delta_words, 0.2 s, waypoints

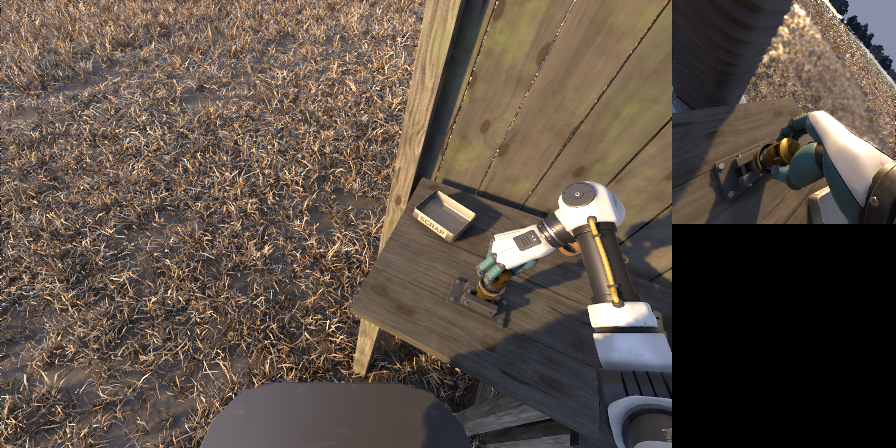R 361 603 329, -1 100 1, -99 0 -13, 30, tips 14 24 124, 25 69 125, 6 68 125, -10 43 56, -22 42 51. Base. Camera 737, 0 78 62, 100 0 0

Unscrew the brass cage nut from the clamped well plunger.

R up 1 near 2 tipnear 1 cw 4 close 2t501499500i500502500m500501500r500500499l501499501 B500500500
